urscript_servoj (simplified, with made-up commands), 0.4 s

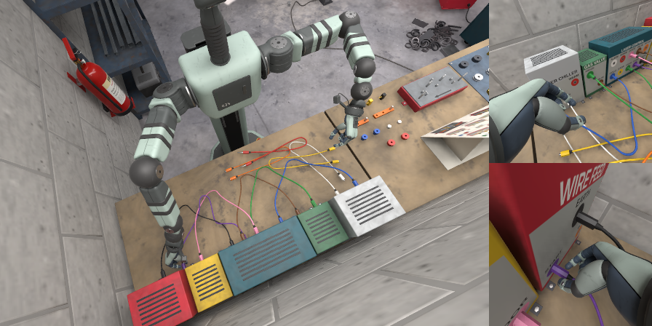R joints 110 27 -1 82 18 9 70, 571 -467 72, 49 20 -85, 3 -98 -22, 10, tips 9 25 103, 12 57 105, 5 37 53, -8 36 48. L joints 96 97 87 123 44 -13 -50, 414 291 252, -5 -59 -81, -100 9 -1, 12, tips 12 -22 104, 13 -57 105, 6 -36 62, -8 -34 55. Torso joints 793. Base. Camera 654 -133 1092, -35 8 -93, 41 91 -8
right: servoj([1.9141, 0.4769, -0.0227, 1.4240, 0.3155, 0.1657, 1.2231])
right: rq_move(225)
right: set_thumb([0.009, 0.025, 0.103])
right: set_index([0.012, 0.057, 0.105])
right: set_middle([0.005, 0.037, 0.053])
right: set_ring([-0.008, 0.036, 0.048])
left: servoj([1.6743, 1.6895, 1.5175, 2.1536, 0.7605, -0.2273, -0.8691])
left: rq_move(216)
left: set_thumb([0.012, -0.022, 0.104])
left: set_index([0.013, -0.057, 0.105])
left: set_middle([0.006, -0.036, 0.062])
left: set_ring([-0.008, -0.034, 0.055])
set_torso([0.793])
set_base([0.000, 0.000, 0.0000])

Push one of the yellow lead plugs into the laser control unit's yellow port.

right: servoj([2.1277, 0.4494, -0.0713, 1.6523, 0.3659, 0.1904, 1.2467])
right: rq_move(217)
right: set_thumb([0.011, 0.022, 0.104])
right: set_middle([0.005, 0.037, 0.060])
right: set_ring([-0.008, 0.034, 0.055])
left: servoj([1.6738, 1.6894, 1.5167, 2.1523, 0.7596, -0.2279, -0.8703])
left: set_middle([0.006, -0.037, 0.062])
set_base([0.000, 0.000, -0.0004])
